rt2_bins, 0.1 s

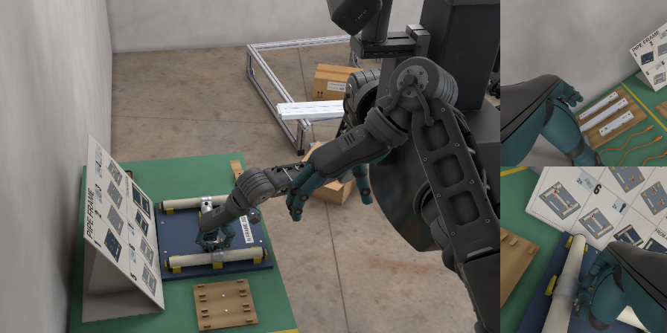R 425 -201 796, -1 0 -100, 99 -15 -1, 0, tips 17 36 105, 19 55 108, 6 44 69, -10 41 61. L 293 246 1296, 0 0 -100, -100 0 0, 96, tips 15 12 123, 21 -106 124, 4 -106 125, -13 -107 122. Base. Camera 544 908 1848, -15 -80 -58, -99 17 2

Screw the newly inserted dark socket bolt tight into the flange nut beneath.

0 128 127 128 128 128 83 255 128 128 128 128 128 128 128 128 127 128 128 128 128 128 128 128 128 128 0 128 128 128 128 128 128 128 128 128 128 128 128 128 128 128
